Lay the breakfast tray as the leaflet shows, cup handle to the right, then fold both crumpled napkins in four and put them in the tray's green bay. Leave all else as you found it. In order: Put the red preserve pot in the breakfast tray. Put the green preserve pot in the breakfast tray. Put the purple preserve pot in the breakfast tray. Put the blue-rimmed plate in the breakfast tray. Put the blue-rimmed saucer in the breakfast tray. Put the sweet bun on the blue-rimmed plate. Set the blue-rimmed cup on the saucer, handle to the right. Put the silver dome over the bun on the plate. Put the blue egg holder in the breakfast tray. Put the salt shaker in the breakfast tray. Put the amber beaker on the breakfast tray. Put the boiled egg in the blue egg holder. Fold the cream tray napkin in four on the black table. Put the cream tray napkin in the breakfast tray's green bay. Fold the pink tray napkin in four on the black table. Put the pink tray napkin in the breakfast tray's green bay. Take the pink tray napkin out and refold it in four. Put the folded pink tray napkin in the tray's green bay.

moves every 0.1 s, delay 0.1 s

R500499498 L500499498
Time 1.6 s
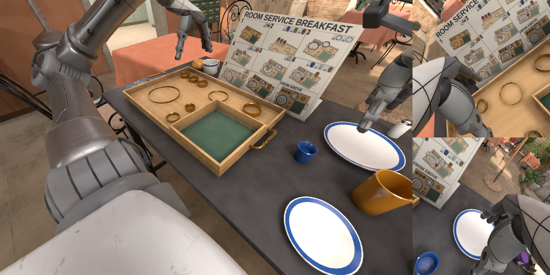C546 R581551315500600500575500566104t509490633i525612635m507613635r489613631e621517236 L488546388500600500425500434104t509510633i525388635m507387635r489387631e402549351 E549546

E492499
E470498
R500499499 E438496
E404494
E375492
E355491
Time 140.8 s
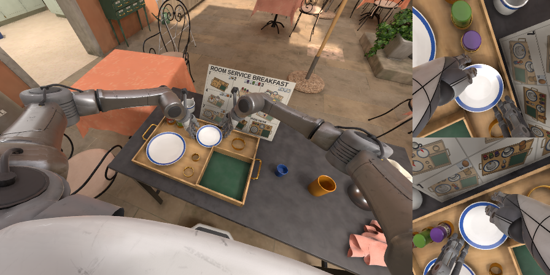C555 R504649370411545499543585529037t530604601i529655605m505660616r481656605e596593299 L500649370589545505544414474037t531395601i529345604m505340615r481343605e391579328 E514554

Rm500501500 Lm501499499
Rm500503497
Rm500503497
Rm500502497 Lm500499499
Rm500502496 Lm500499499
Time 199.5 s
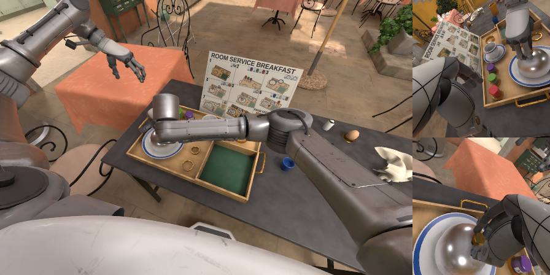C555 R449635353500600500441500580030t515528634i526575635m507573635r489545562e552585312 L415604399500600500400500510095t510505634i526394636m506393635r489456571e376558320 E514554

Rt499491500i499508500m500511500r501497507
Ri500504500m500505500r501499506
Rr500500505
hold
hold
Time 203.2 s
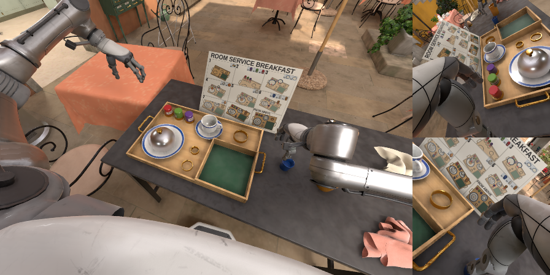C555 R573628325500600500512500599068t512508634i526593635m507593635r489543571e646576249 L415603400500600500400500510095t510505634i526394636m506393635r489456571e375559321 E514554

R529526491500505499500
R514530495
R504527498
R501519499
R500509499
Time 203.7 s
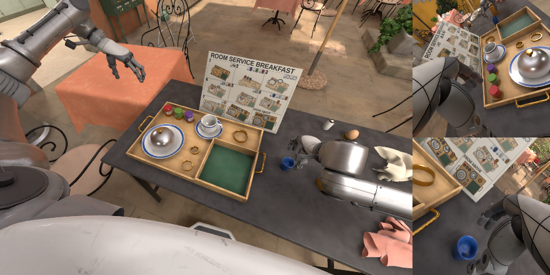C555 R583641322501600500518500598068t512508634i526593635m507593635r489543571e647581240 L415603400500600500400500510095t510505634i526394636m506393635r489456571e375559321 E514554

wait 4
R500500499
hold
hold
hold
R500502499
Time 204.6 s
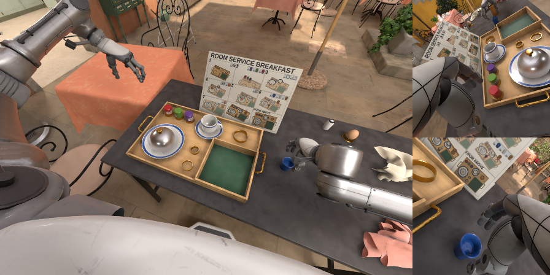C555 R583642322501600500518500598068t512508634i526593635m507593635r489543571e646581240 L415603400500600500400500510095t510505634i526394636m506393635r489456571e375558321 E514554

R500505499
R500509499500500501500e498503501
R500512498e498503501
R500513498e497507500
R500513499e497509499
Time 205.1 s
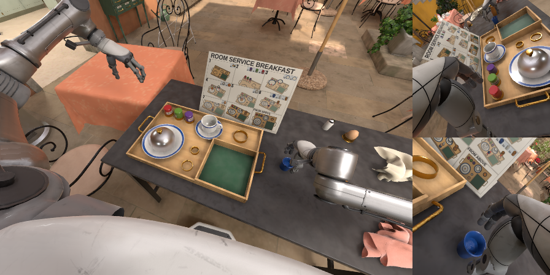C555 R583648322500600500518500598068t512508634i526593635m507593635r489543571e646584240 L415604400500600500400500510095t510505634i526394636m506393635r489456571e375559321 E514554

R500510499
R500507499
hold
hold
hold
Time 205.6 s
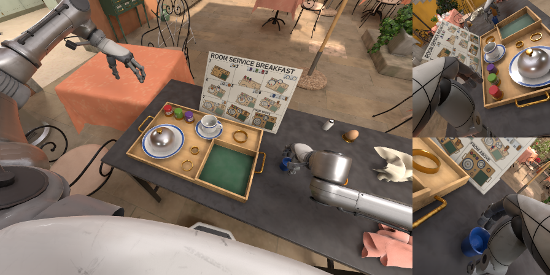C555 R583651322500600500518500598067t512509634i526593635m507593635r489543571e645586239 L415604400500600500400500510095t510505634i526394636m506393635r489456571e375559321 E514554

Rt501504500i500496500m500497500
Rt501506500i500495500m500495500
Ri500495500
Rt501504500i500495500m500495500
Rt501504500i500495500m500495500
Ri500495500m500495500
Rt501504500i500495500m500495500
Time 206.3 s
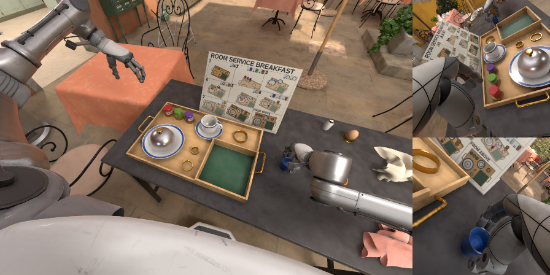C555 R583651322500600500518500598053t513516634i526585635m507585635r489543571e645586239 L415604400500600500400500510095t510505634i526394636m506393635r489456571e375559321 E514554

Rt501504500i500495500m500495500
Rt501504500i500495500m500495500
Rt501504500i500495500m500495500
Rt501504500i500495500m500495500
Rt500499500i500495500m500495500
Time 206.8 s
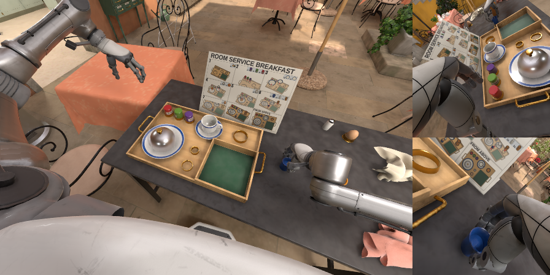C555 R583651322500600500518500598041t514521634i526578635m507578635r489543571e645586239 L415604400500600500400500510095t510505634i526394636m506393635r489456571e375559321 E514554

Rt500504500i499499500m500499500
Rt501511498i499497499m500497499r500500498
Rt502519497i499495499m500495498r500500497
Rt501518496i499493498m500493497r500500497
Rt501518496i499490498m500491497r500500497
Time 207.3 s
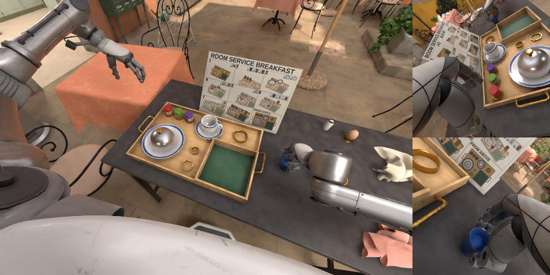C555 R583651322500600500518500598038t514523634i526577635m507577635r489543568e645586239 L415604400500600500400500510095t510505634i526394636m506393635r489456571e375559321 E514554

Rt501517496m499490497r500500497
Rt501517496r500500497
Rt501517496r500501497
Rt501518496r500501497
R501496499t501518496r500501497
